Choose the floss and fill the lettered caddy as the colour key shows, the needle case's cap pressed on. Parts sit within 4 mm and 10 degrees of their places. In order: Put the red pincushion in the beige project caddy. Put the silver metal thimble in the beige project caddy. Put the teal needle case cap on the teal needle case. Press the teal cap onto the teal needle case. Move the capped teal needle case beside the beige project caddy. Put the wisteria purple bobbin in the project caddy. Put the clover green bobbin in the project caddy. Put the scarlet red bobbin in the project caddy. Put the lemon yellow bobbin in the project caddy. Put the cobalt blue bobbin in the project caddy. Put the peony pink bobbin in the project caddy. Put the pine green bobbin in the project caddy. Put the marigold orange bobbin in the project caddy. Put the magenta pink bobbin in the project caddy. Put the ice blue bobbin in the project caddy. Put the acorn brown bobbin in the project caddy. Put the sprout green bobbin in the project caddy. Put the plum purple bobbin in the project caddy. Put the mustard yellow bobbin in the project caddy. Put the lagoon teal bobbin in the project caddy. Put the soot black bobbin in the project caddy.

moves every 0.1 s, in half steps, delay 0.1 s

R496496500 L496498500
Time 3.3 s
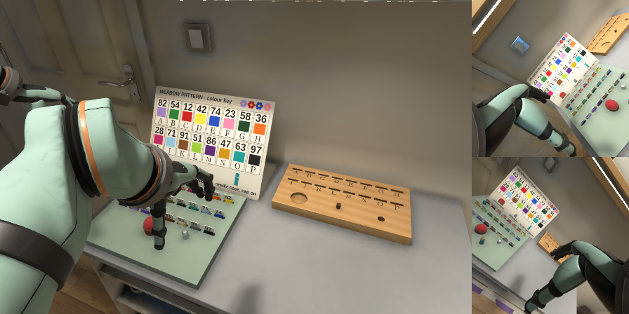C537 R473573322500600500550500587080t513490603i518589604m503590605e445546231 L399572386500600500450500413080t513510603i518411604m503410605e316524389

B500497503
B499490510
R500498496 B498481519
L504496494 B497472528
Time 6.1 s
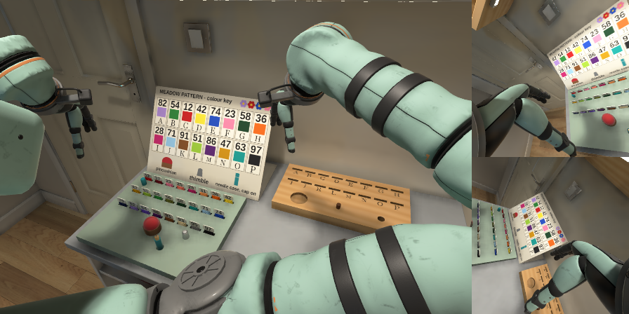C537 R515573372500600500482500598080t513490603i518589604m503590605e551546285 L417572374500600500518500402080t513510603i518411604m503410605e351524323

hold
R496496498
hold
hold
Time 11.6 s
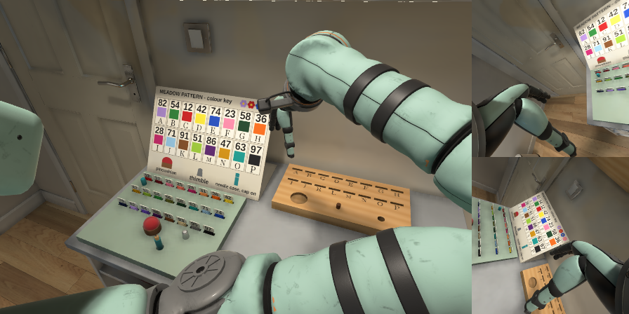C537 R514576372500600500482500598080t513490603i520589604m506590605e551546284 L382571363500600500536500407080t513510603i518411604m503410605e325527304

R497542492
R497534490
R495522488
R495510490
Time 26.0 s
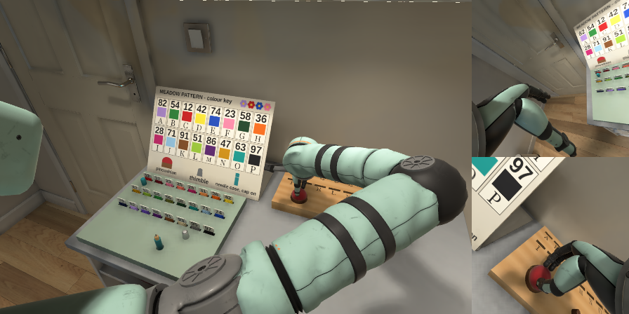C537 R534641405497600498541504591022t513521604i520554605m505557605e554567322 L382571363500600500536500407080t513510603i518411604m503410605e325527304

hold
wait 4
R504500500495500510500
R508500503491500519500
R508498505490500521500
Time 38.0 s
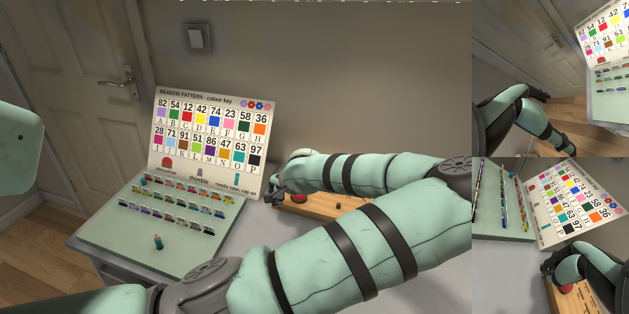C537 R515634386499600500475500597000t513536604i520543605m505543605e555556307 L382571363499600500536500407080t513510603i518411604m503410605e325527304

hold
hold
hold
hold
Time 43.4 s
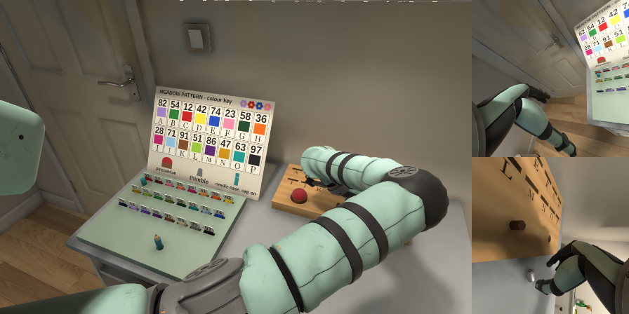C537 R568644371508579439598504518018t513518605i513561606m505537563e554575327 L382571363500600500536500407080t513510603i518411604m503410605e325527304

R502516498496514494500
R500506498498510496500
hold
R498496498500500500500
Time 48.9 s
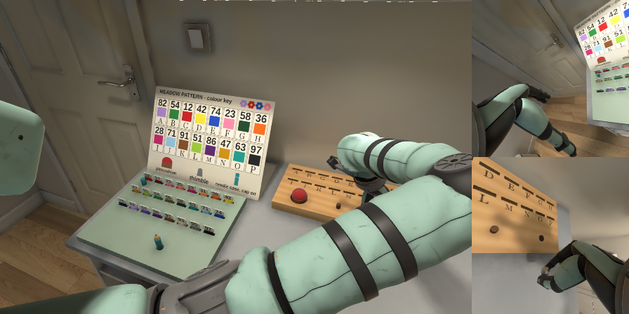C537 R569634368481594470593527526006t514526604i513551606m506537556e555555307 L382571363499600500536500407080t513510603i518411604m503410605e325527304

R497476508521496516500t500504499m500500501
R495478510523496516500e500490474
R493482512523496516500
R493484514523496514500
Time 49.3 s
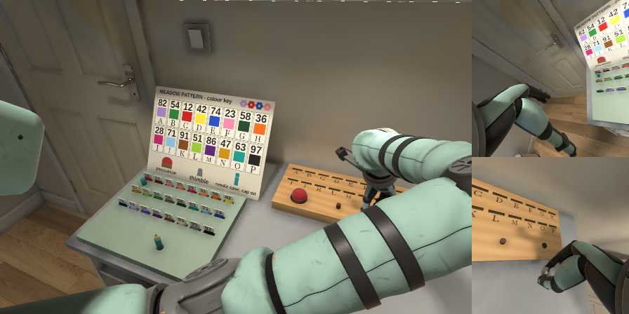C537 R568630371471594485588533534006t513526604i513551606m506537557e554551301 L382571363500600500536500407080t513510603i518411604m503410605e325527304

R493486516523498514500
R491488515523498514500
R491490517523496512500
R491494517523496510500
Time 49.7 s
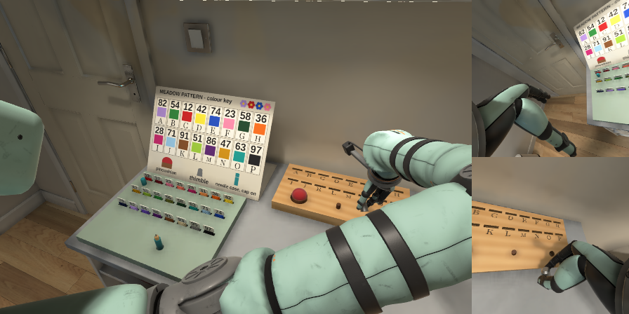C537 R566628375462592500584535542006t513526604i513551606m506537557e554550297 L382571363499600500536500407080t513510603i518411604m503410605e325527304

R491496517523498510500
R491496517523498510500
R491498517524498508500
R491498519522498506500
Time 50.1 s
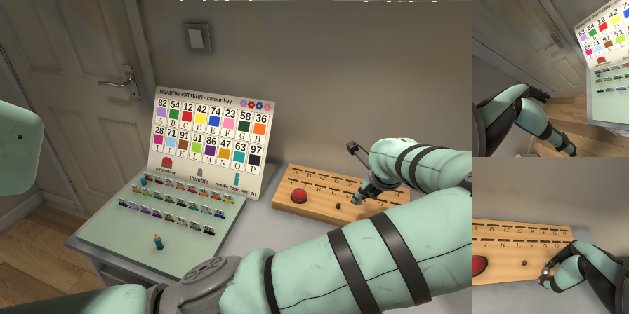C537 R564628381455588515581533549006t513526604i513551606m506537557e554550295 L382571363500600500536500407080t513510603i518411604m503410605e325527304

R491500519522496506500
R491502517522496506500
R491502515522498504500
R491504515522498504500
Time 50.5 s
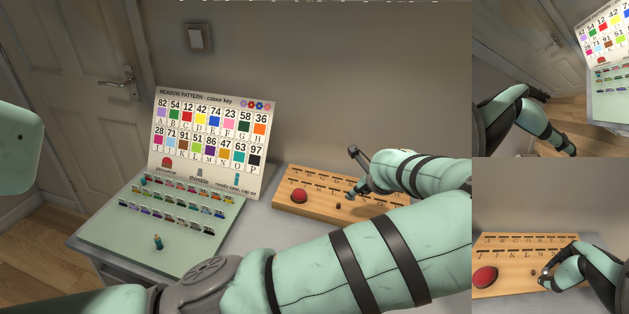C537 R562629386451583528578527556006t513526604i513551606m506537557e554551295 L382571363500600500536500407080t513510603i518411604m503410605e325527304

R491506513522496502500
R491510513520496501500
R493512512518496501500
R495512510518496501500
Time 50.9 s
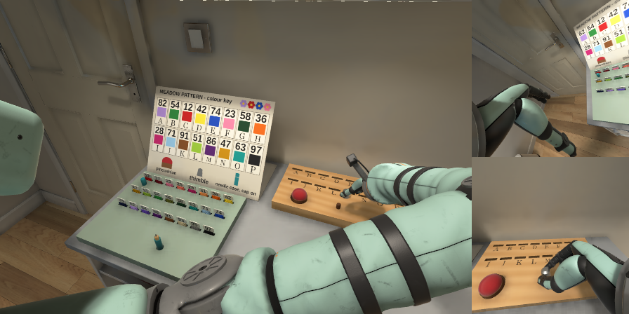C537 R560631390449577539576519562006t513526604i513551606m506537557e555553296 L382571363500600500536500407080t513510603i518411604m503410605e325527304

R495512508518498499500
R496514506518496499500
R496516502518496499500
R498514502516496501500
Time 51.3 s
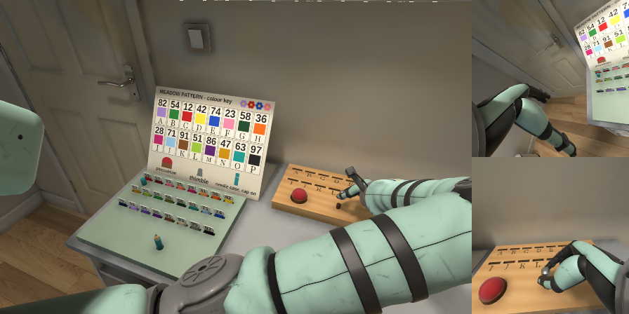C537 R560635392448571547574511566006t513526604i513551606m506537557e556555299 L382571363500600500536500407080t513510603i518411604m503410605e325527304

R498514500514496499500
R498512498514496499500
R500510498514496499500
R498510498512496499500
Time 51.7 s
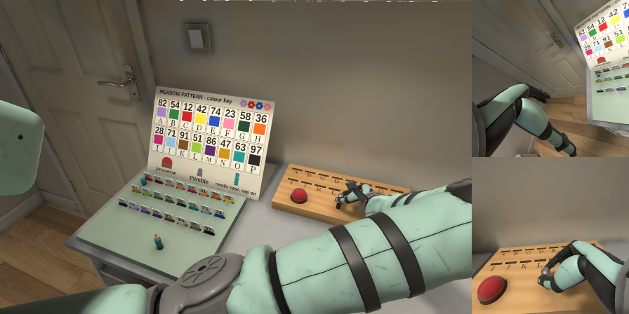C537 R559638392446566553572503569006t513526604i513551606m506537557e557558301 L382571363500600500536500407080t513510603i518411604m503410605e325527304

R498504498
R498500498
hold
hold
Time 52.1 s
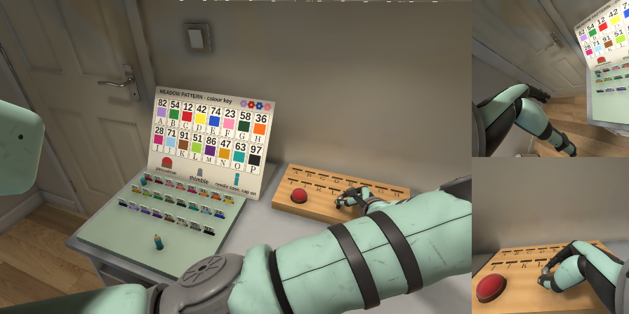C537 R559640392446564555571500570006t513526604i513551606m506537557e557559303 L382571363499600500536500407080t513510603i518411604m503410605e325527304

hold
hold
hold
R498494498
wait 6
R498500498502500498500
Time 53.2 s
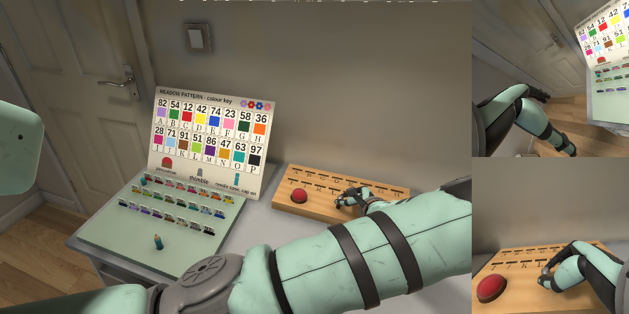C537 R559640392446564555571500570006t513526604i513551606m506537557e557559303 L382571363499600500536500407080t513510603i518411604m503410605e325527304

R498502500
R498504500
R498506498
R498506498
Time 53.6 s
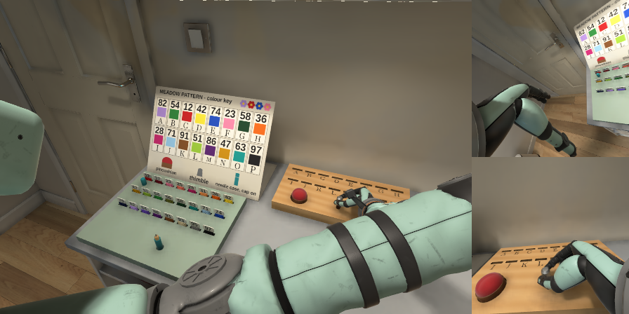C537 R559641393446564555571499570006t513526604i513551606m506537557e557560304 L382571363499600500536500407080t513510603i518411604m503410605e325527304

R498506498
R498508498
R500508498
R500506498
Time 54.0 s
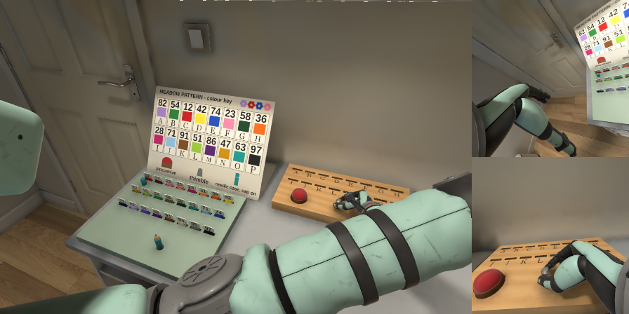C537 R559644393447564555571499570006t513526604i513551606m506537557e557561306 L382571363500600500536500407080t513510603i518411604m503410605e325527304

R498504498
hold
hold
hold
Rt500502500i500497499
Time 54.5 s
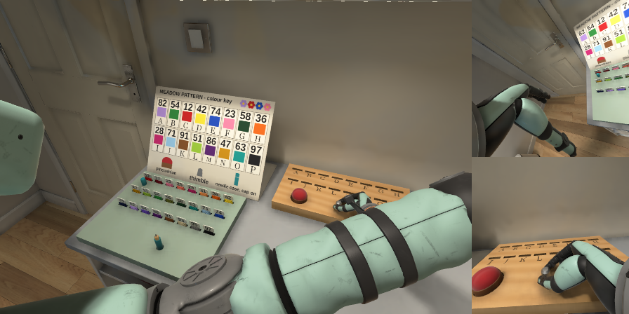C537 R559645393447564555571499570006t513526604i513551606m506537557e557562307 L382571363499600500536500407080t513510603i518411604m503410605e325527304

Rt499500500i500499500
R498498498t500499500i500501500
Rt500499500i500502500
Rt501498500i500503500
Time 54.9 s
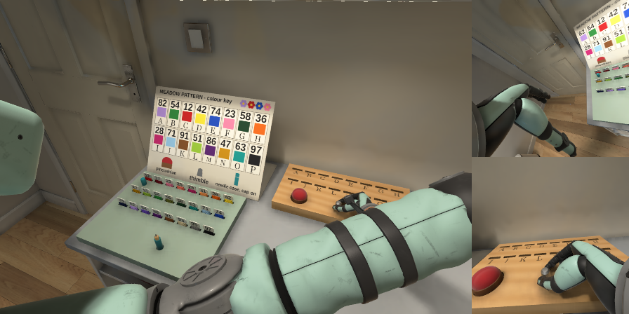C537 R559645393447564555571499570008t513524605i513553606m506537557e557562307 L382571363499600500536500407080t513510603i518411604m503410605e325527304

Rt501497500i500503500
Rt500493500i500508500m500500502
Rt500495500
Rt499497500
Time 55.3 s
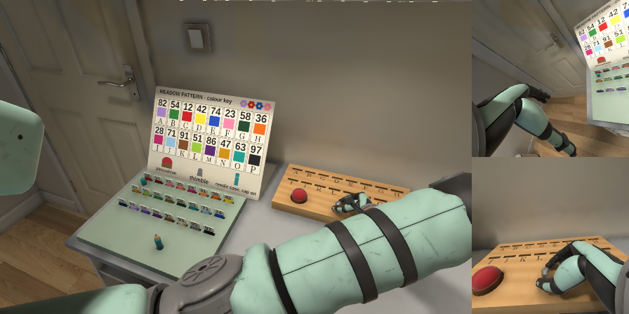C537 R559645393447564555571499570017t513519605i513559606m506537558e557562307 L382571363499600500536500407080t513510603i518411604m503410605e325527304

Rm500500503
Rm500500503
hold
Ri500499500m500500502
hold
R498494498
hold
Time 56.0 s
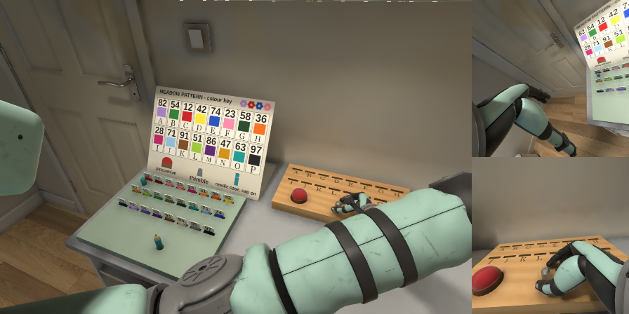C537 R559645393447564555571499570018t513518605i513561606m506537562e557562307 L382571363499600500536500407080t513510603i518411604m503410605e325527304

R500490498
R502482496
R502476494
R505470492
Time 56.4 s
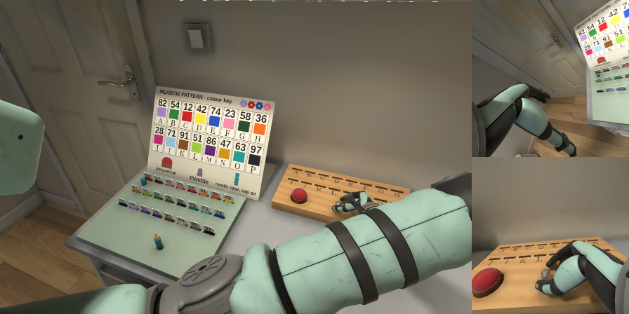C537 R559644393447564555571499570018t513518605i513560606m506537563e557561306 L382571363499600500536500407080t513510603i518411604m503410605e325527304

R501470492498498496500
R495472492497492490500
R491474491493488485500
R487476491491486481500
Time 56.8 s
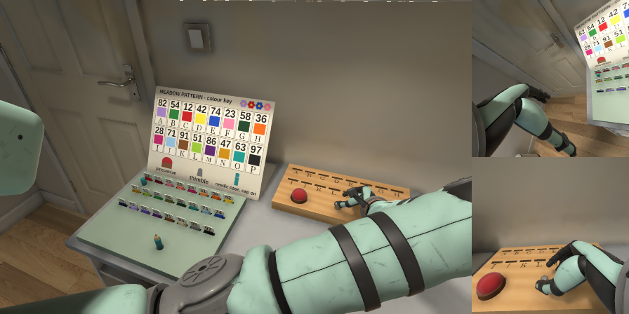C537 R559638391448568552569497573018t513518605i513560606m506537563e557557300 L382571363499600500536500407080t513510603i518411604m503410605e325527304

R481478487491484481500
R479478484489484481500
R477480482489482479500
R475482482490480477500
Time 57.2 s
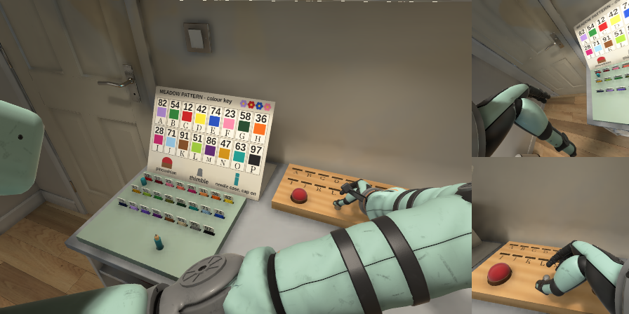C537 R556634388453579540559493581018t513518605i513560606m506537563e556554295 L382571363499600500536500407080t513510603i518411604m503410605e325527304

R473484482488480477500e497496480
R469486480488480477500e500500478
R469488480490478477500e497496484
R469488480490476477500
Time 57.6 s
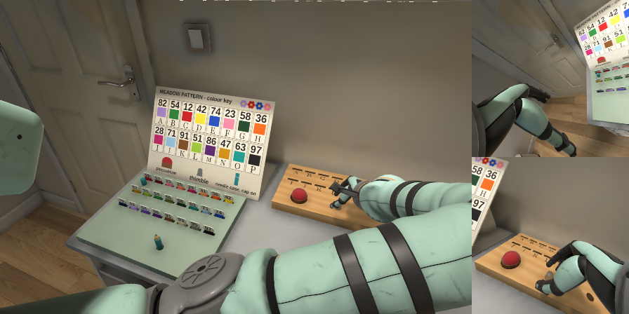C537 R552632384462588528546492588018t513518605i513560606m506537563e555553291 L382571363499600500536500407080t513510603i518411604m503410605e325527304

R469490480488476477500
R469492480490476477500
R469494480490476477500
R471494482490476477500
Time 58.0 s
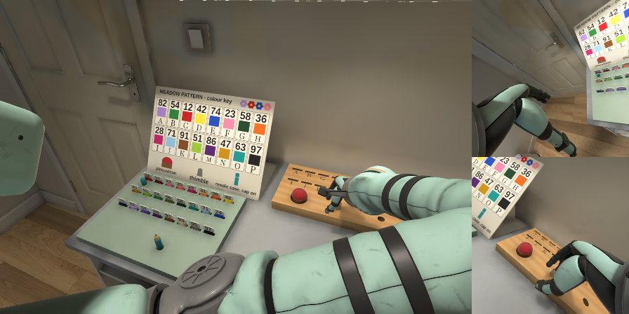C537 R545631379476596513526493596018t513518605i513560606m506537563e554551289 L382571363499600500536500407080t513510603i518411604m503410605e325527304

R473494482492476477500
R473494482491478479500
R475494482491480479500
R477496482493480481500
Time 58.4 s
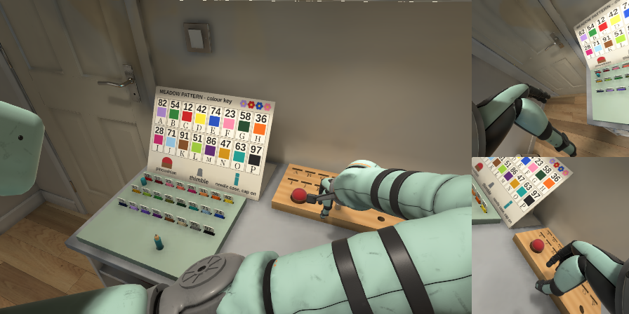C537 R541630376490599505510496599018t513518605i513560606m506537563e553550288 L382571363499600500536500407080t513510603i518411604m503410605e325527304

R483496487495484486500
hold
hold
hold
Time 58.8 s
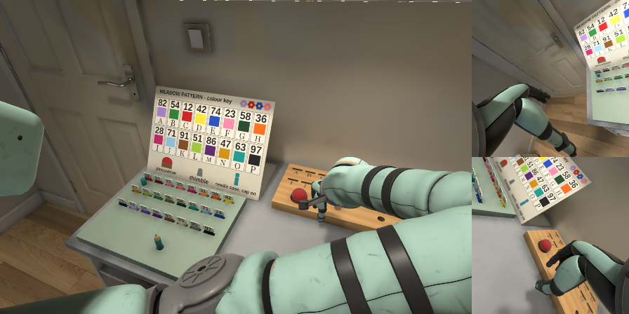C537 R538630374500600500499500600018t513518605i513560606m506537563e553549288 L382571363499600500536500407080t513510603i518411604m503410605e325527304

Rt500499500i500502500
Rt500493501i501509501m499500509
Rt500483501i503518501m498512529
Rt500477500i506524499m499531540
Rt500478498m501549532
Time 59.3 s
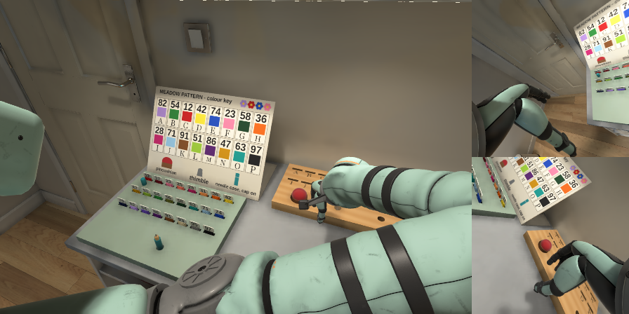C537 R538630374500600500499500600030t512511606i514570607m505537574e553549288 L382571363499600500536500407080t513510603i518411604m503410605e325527304

Ri504511497m501537514
Rm501525501
Rm501511499
hold
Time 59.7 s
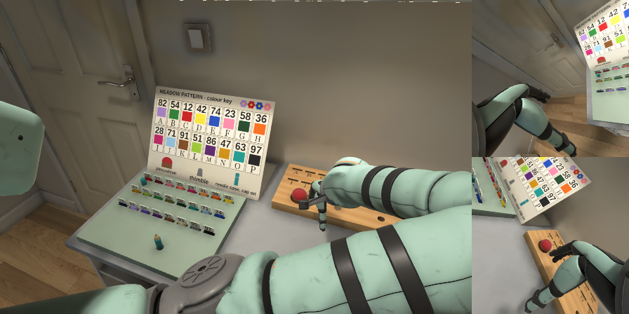C537 R538630374500600500499500600080t513490603i519586605m505583606e553549288 L382571363499600500536500407080t513510603i518411604m503410605e325527304

hold
Rm500501500
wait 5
R488496503500498500500t500506501i501500500m500498500
R475496508t500512501i500495500m500493500
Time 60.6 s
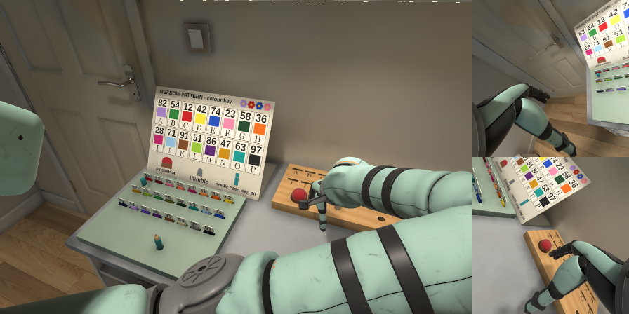C537 R538630374500600500499500600080t512490603i520586605m506590605e553549289 L382571363499600500536500407080t513510603i518411604m503410605e325527304

R459498515500494500500t500516501i500490500m500488500
R444496522500490500500t500513500m500488500
R428496531500486500500t500513500m500488500
R415496536500482500500t500514500i500495499m500488500
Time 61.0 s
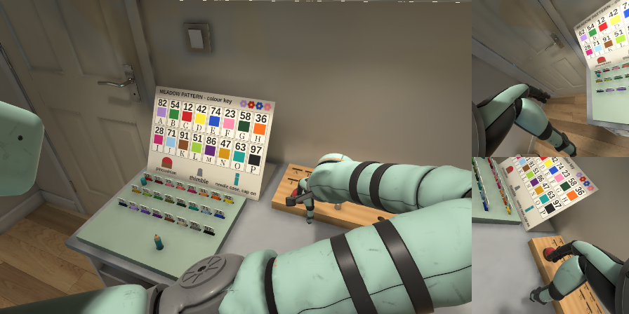C537 R528630378500600500493500600057t512506604i520575606m506577605e555552296 L382571363499600500536500407080t513510603i518411604m503410605e325527304

R407496537502480500500t500508500i500490499m500488500
R405496539502478500500t500505500i500490500m500488500
R403496539500474500500t500503500i500489500m500495500
R403496539500472500500i500495500m500495500
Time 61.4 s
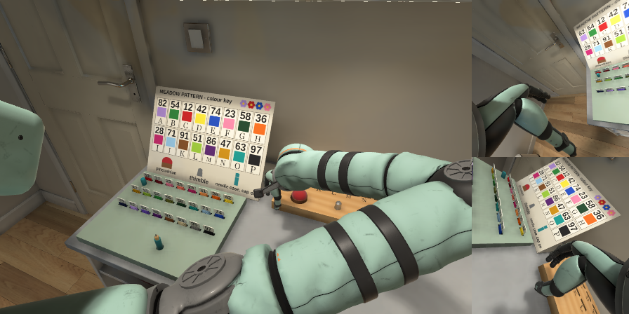C537 R508630387500600499477501597035t512516604i520566605m506563605e555560313 L382571363499600500536500407080t513510603i518411604m503410605e325527304

R405496541502472500500t500499500m500499500
R405496541502470502500t500503499i500499499m500496499e472536586
R403496539502470502500t500501500i500498500m500499500e462526586
R403496539502468500500t500502500i500499500m500498500e456528585
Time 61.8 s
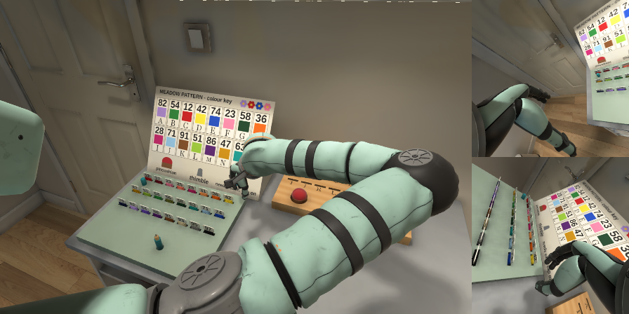C537 R489630396500600499459501591031t512517604i520561605m505560605e552566327 L382571363499600500536500407080t513510603i518411604m503410605e325527304

R405496539502468500500t501506499i500497500m500497499
R405496541502470500500t500500501i500499500m500501500
R405496541502470500500t500499500
R405496539502470502500
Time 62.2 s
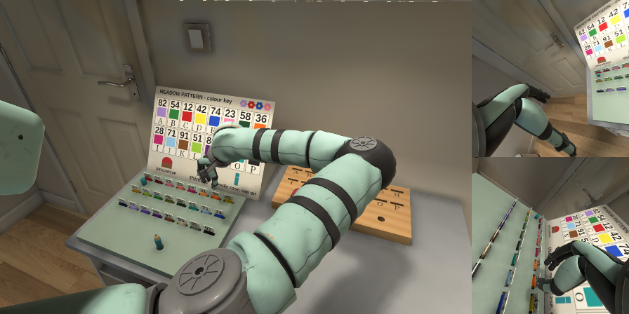C537 R468630405501600499439501579024t513522604i520559605m505558605e541572344 L382571363499600500536500407080t513510603i518411604m503410605e325527304

R405496539502470502500t500499500
R405496541502472500500
R405498541502474500500
R405500541502474500500
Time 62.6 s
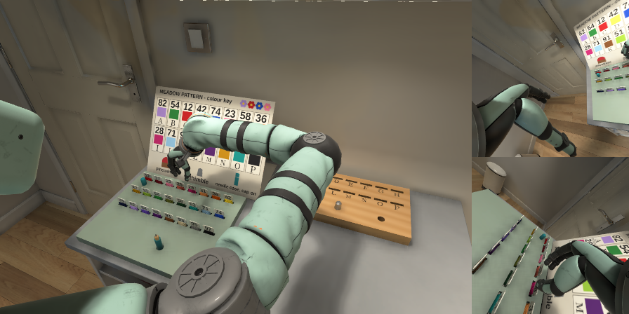C537 R447630415500600499422501563028t513519604i520559605m506560605e525578359 L382571363499600500536500407080t513510603i518411604m503410605e325527304

R407504541502476500500
R409508540502480502500
R417516536502484502500
R430526531502488500500
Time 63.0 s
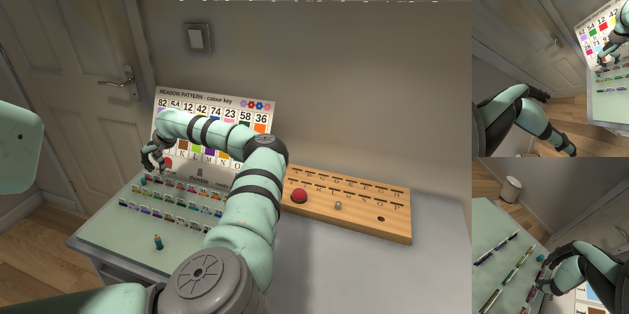C537 R426631424500600499412501548028t513519604i520559605m506560605e503584368 L382571363499600500536500407080t513510603i518411604m503410605e325527304

R448534522504492500500
R467536516504496500500
R485530507
R498520502502500500500
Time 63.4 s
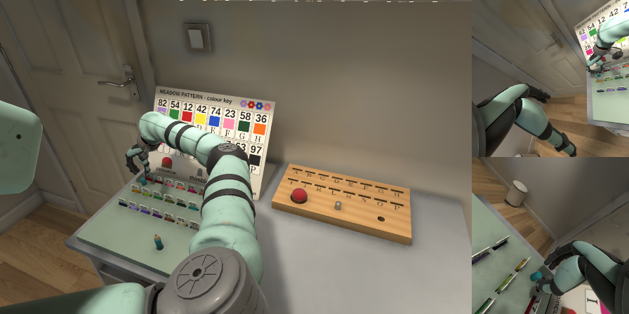C537 R413639430500600499409501541028t513519604i520559605m506560605e486590369 L382571363500600500536500407080t513510603i518411604m503410605e325527304

R504510500
hold
hold
hold
